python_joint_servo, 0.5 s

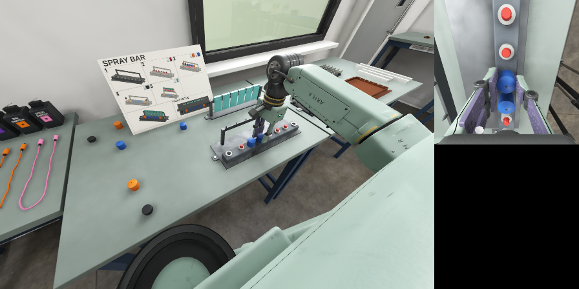R joints 112 107 -79 104 -69 96 -94, 485 -389 61, 0 2 -100, -100 2 0, 28. Torso joints 586. Base. Camera 224 -39 454, 58 -34 -74, -50 -87 0
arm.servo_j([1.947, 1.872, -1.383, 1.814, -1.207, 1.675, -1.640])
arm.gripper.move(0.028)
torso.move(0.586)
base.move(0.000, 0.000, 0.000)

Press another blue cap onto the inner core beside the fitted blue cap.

arm.servo_j([1.949, 1.869, -1.397, 1.840, -1.235, 1.655, -1.624])
arm.gripper.move(0.015)
